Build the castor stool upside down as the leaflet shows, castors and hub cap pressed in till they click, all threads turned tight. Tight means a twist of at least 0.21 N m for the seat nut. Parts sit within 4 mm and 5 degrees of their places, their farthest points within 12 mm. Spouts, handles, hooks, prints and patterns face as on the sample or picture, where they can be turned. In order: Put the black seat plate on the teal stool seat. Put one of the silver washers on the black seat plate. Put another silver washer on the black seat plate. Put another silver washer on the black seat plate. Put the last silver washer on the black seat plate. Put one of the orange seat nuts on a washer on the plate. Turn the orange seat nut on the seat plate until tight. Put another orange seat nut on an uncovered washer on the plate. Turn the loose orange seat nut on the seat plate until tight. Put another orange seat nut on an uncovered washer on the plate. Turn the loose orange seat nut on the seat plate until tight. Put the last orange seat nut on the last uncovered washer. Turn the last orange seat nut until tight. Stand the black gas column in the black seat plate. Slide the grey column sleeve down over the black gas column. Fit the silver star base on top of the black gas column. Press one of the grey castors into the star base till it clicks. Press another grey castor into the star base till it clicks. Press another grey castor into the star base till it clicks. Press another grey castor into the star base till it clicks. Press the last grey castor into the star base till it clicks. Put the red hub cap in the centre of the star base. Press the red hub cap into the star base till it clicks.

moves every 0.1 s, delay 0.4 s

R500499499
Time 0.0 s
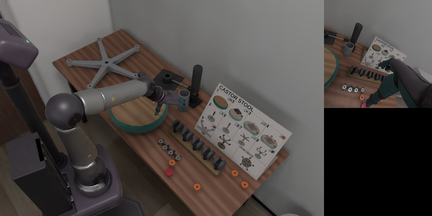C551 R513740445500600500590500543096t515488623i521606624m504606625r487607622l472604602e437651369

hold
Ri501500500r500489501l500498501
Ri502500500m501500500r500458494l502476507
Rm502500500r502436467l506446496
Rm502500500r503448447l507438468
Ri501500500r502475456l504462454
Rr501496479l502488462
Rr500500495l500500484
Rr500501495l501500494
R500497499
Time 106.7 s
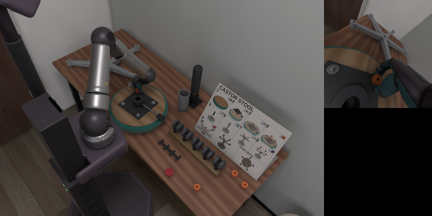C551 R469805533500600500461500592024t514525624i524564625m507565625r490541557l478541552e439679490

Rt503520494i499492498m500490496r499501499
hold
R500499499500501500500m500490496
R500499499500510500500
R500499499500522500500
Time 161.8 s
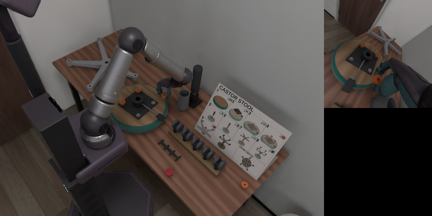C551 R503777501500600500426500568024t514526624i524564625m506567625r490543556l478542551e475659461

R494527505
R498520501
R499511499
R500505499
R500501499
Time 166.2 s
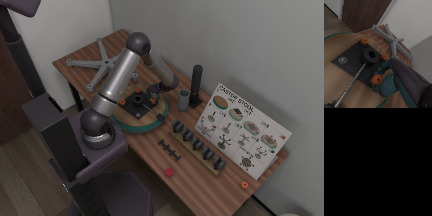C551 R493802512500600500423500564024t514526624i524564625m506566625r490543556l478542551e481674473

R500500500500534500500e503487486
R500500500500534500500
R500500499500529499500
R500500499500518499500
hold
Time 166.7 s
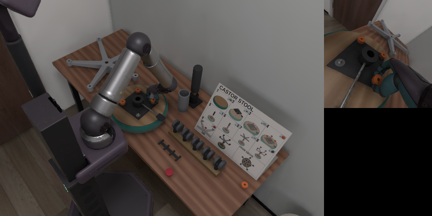C551 R492803512500600500442500581024t514526624i524564625m506566625r490543556l478542551e481672470

hold
hold
Rt504517495
hold
Rt502509498i499496499m500496499
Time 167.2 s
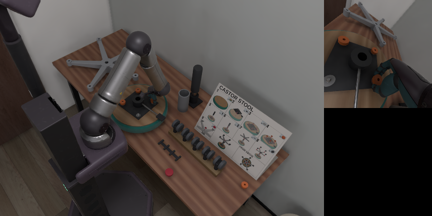C551 R492803512500600500465500594024t514526624i524564625m506567625r490543556l478542551e482669467

Rt499500500i500499500m500499500
Rt499498500i500502500m500502500
Rt499496500i500504500m500504500
Rt500491500i500511500m500510500r500499502l500499501
Ri500512500r500498506l501497503
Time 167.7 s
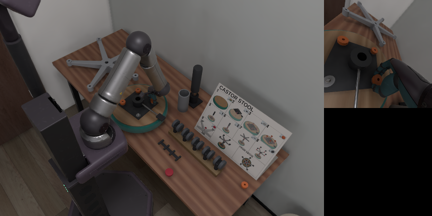C551 R492803512500600500465500594025t514526624i524564625m506567625r490543556l478542551e482669467

Rt501495500i500508500m500505500r500499504l500499504
Rt501499500i500502500r500497504l500499503
Rr500499505l500500506
hold
R499497501
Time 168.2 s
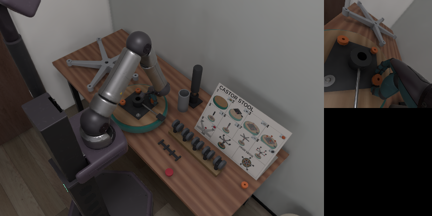C551 R493803512500600500465500594045t514517624i524577625m506577625r490541560l478540554e482669467

R499495506r500500502
R495494508
R487496507r500500501
R481498508
R481499513t501502500
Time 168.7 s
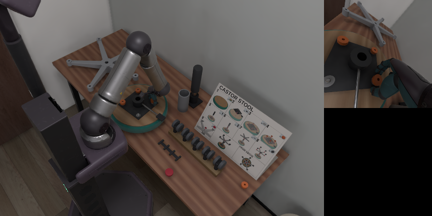C551 R492803513500600500465500594045t515517624i524576625m506577625r490540565l478540559e481669468

R487499519t501504500
R497499523t501507500
R508499522t499509499
R518499516t496509499
R524499506t492506499
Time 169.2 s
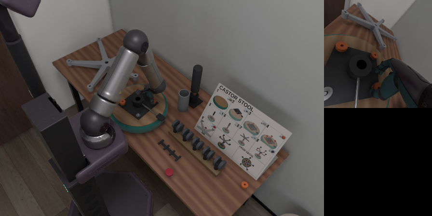C551 R486802517500600500465500594050t517511625i524576625m506577625r490540566l478540559e478668469

R526500494t491501500
R521500484t492496500
R513501477t494492501
R502501474t497489501
R490500477t500488502
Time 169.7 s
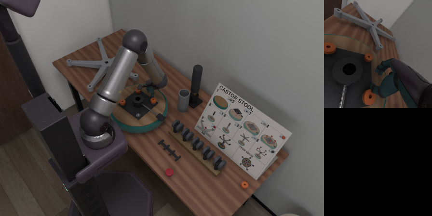C551 R493802523500600500465500594034t515527623i524576625m506577625r490540566l478540559e478671471

R481500484t503490501
R476500494t506494501
R478500505t506498500
R483500515t505502500
R492499520t503504500
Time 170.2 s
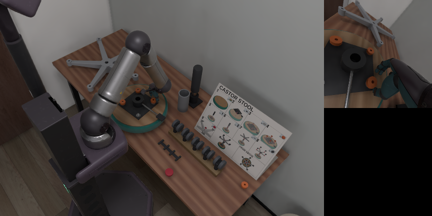C551 R492802515500600500465500594047t509515624i524576625m506577625r490540566l478540559e481669468

R502499522t502507500
R512499519t499510500
R522499513t495511500
R526500502t491509500
R526500490t488502500
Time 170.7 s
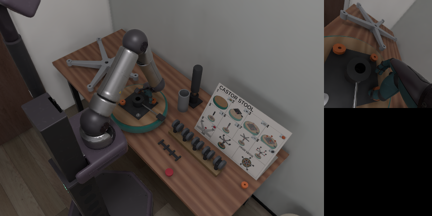C551 R486802521500600500465500594051t522510625i524576625m506577625r490540566l478540559e478669470

R519501480t490496500
R509501474t493491500
R497501474t497489501
R486500478t501489501
R479500488t504491501
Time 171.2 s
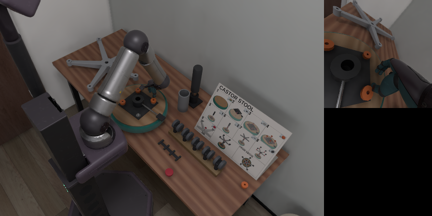C551 R495802521500600500465500594034t511527623i524576625m506577625r490540566l478540559e480671471

R476500498t507494501
R479500509t508498500
R485499518t508503500
R496499522t506507500
R506499522t503510500
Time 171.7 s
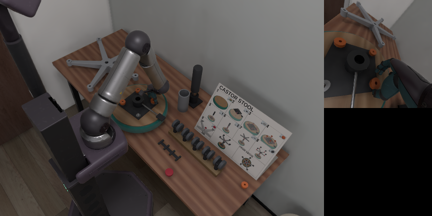C551 R490802515501600500465500594050t509511624i524576625m506577625r490540566l478540559e480669468

R516499516t499512500
R524500508t494511500
R527500497t491506500
R524500485t489500500
R515501477t491494500
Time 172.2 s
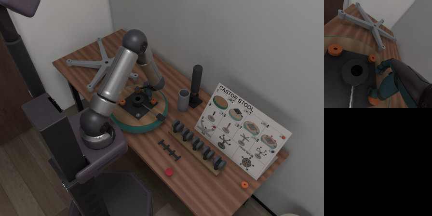C551 R488802524500600500465500594042t524519624i524576625m506577625r490540566l478540559e478670471

R504501473t494489501
R492501475t498487501
R482500482t502487501
R477500492t505491501
R476500503t507496501
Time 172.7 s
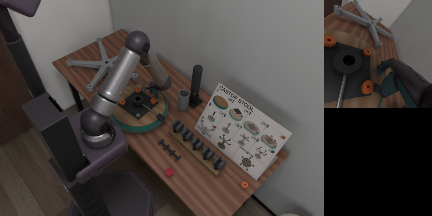C551 R495802518501600500465500594038t509524623i524576625m506577625r490540566l478540559e481670470

R482500513t507501501
R491500520t505504501
R502500522t503507500
R511499520t500509500
R520499513t496510499
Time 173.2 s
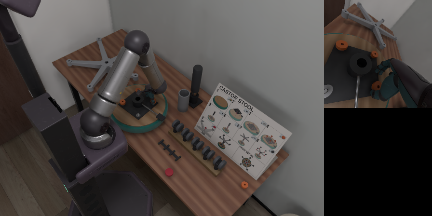C551 R486803517500600500465500594052t516509625i524576625m506577625r490540566l478540559e479669469

R526499503t491509499
R526500491t489503500
R520501480t489497500
R514497476t492492501e510497488
R511491477t496489501
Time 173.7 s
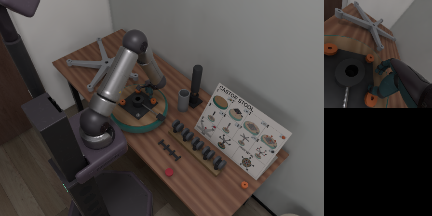C551 R490802524500600500465500594038t522523624i524576625m506577625r490540566l478540559e478671472

R504488479t500488501
R493490480t503494501
R487500482t504499501
R490512488
R495517494t502502500
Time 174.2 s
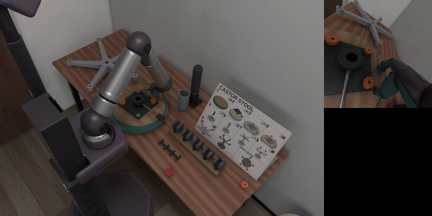C551 R496800517500600500465500594043t510518624i524576625m506577625r490540566l478540559e481669467

hold
hold
hold
hold
R499497503
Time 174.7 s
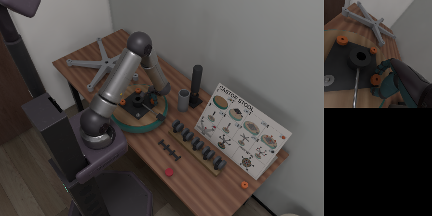C551 R493804512500600500465500594044t514517625i524576625m506577625r490540566l478540559e483670467

R496496507
R489496507
R483497506
R481498509t501501500
R483499515
R491499521t501505500
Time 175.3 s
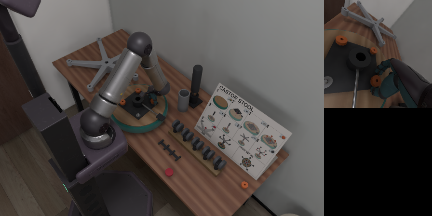C551 R492803514501600500465500594045t514516625i524576625m506577625r490540566l478540559e482669467

R500499523t500507499
R511499520t498509499
R520500514t495508499
R525500503t492504499
R525500493t492499500
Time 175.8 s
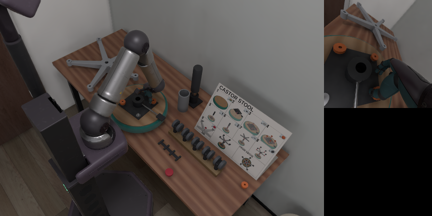C551 R486803521500600500465500594046t521515625i524576625m506577625r490540566l478540559e479670470

R519500483t493495500
R513499477t495492501
R509494477t498490502
R506488479t501489502
R498488481t503493501
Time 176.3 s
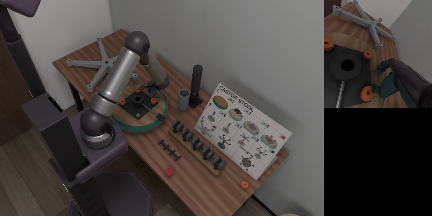C551 R494803523500600500465500594035t513527623i524576625m506577625r490540566l478540559e481672470

R490494482t504499500
R489506487
R493516493t502502500
R497515497
hold
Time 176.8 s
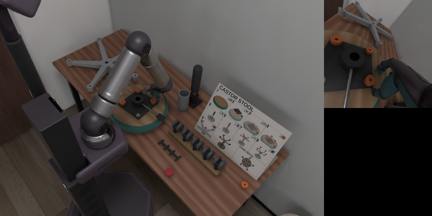C551 R494800513501600500465500594046t514516625i524576625m506577625r490540566l478540559e481668466

hold
hold
R500500499500488500500
R500500499500474500500
R500500500500455500500
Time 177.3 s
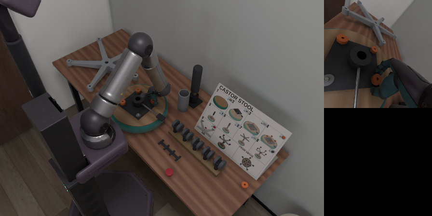C551 R493804512500600500465500594045t515517625i524576625m506577625r490540566l478540559e483670467

R500500499500442500500
R500500498499433500500
R500500497499429500500
R500499496499428500500
R501500497499428500500e474532537
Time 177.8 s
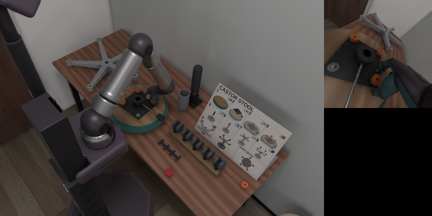C551 R493804513501600501422500562044t515517625i524576625m506577625r490540566l478540559e483675471

R501500498499428500500e452534546
R500500499499429500500e433536550
R498499499499439500500e429532542
R498498500500453500500e439527530
R499498500500471500500
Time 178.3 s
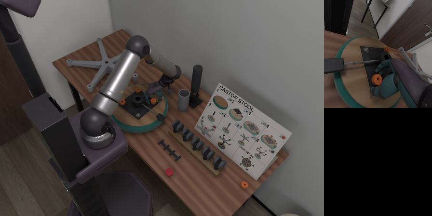C551 R494804512500600501404501472044t515517625i524576625m506575625r490540566l478540559e475687485

hold
hold
hold
hold
R500499499500500500500t500505500i500495500m500495500
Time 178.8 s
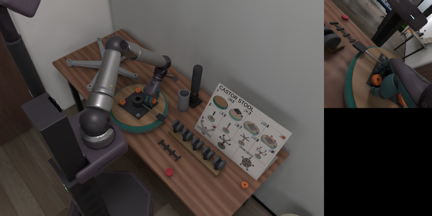C551 R493804512500600500440500420044t515517625i524576625m506576625r490540566l478540559e453696497

hold
Rt500505500i500495500m500495500
R500500499t500505500i500495500m500495500
Rt500505500i500495500m500495500
Rt500505500i500495500m500495500
Rt500502500i500495500m500495500
